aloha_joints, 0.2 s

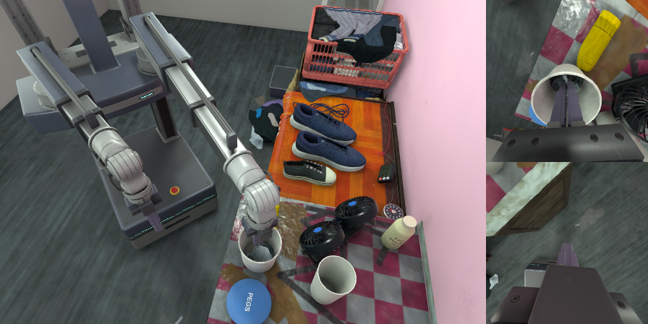R joints -10 63 45 -2 -78 10, 600 -79 144, 21 0 -98, 0 -100 0, 0. L joints -2 167 167 0 -90 -8, 784 139 138, 0 0 -100, 18 98 0, 2. Torso joints 467. Camera 1034 -57 912, -52 31 -80, 53 85 -1
[-0.042, 0.167, 0.167, -0.001, -1.570, -0.135, 0.02, -0.179, 0.063, 0.045, -0.035, -1.360, 0.179, 0.00, 0.467]

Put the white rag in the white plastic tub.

[-0.042, 0.167, 0.167, -0.001, -1.571, -0.135, 0.37, -0.179, 0.063, 0.045, -0.034, -1.360, 0.179, 0.00, 0.468]
